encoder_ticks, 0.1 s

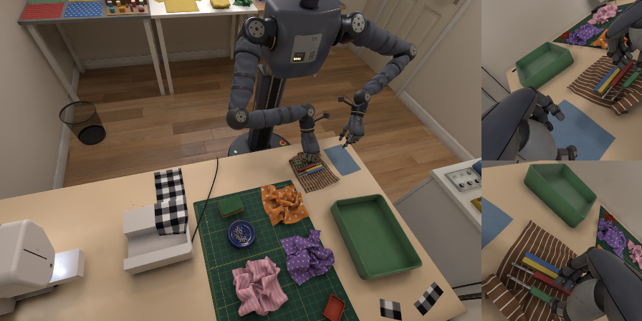R joints 51 24 -93 115 11 -89 92, 424 -14 802, 4 0 -100, 100 3 4, 17, tips 15 31 124, 21 63 125, 4 64 125, -12 65 121, -28 66 109. L joints 42 71 -87 130 0 -37 83, 395 182 828, 11 -24 -96, -94 30 -18, 25, tips 15 -19 124, 15 -75 125, 6 -43 74, -10 -40 66, -22 -39 60. Torso joints 711. Base. Camera 954 -574 1677, -54 23 -81, 28 96 8
2632,2324,986,3354,2170,1037,3090,17,15,31,124,21,63,125,4,64,125,-12,65,121,-28,66,109,2524,2855,1054,3530,2050,1623,2996,25,15,-19,124,15,-75,125,6,-43,74,-10,-40,66,-22,-39,60,711,0,0,2048

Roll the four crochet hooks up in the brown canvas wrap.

2627,2330,975,3344,2160,1058,3092,19,15,29,124,21,63,126,4,63,125,-12,65,121,-28,66,109,2525,2856,1054,3531,2052,1623,2995,25,15,-19,124,15,-75,125,7,-44,75,-10,-40,66,-21,-39,59,710,0,0,2048
